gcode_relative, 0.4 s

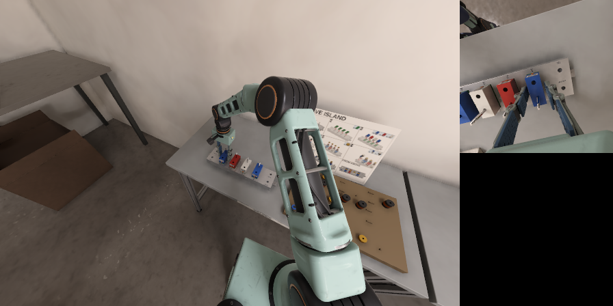R 466 405 45, 1 0 -100, 9 100 0, 41. Base. Head 24 50. Camera -9 166 694, 59 26 -77, 40 -92 0

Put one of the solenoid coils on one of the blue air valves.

G91 G1 X0.1 Y0.1 Z16.8
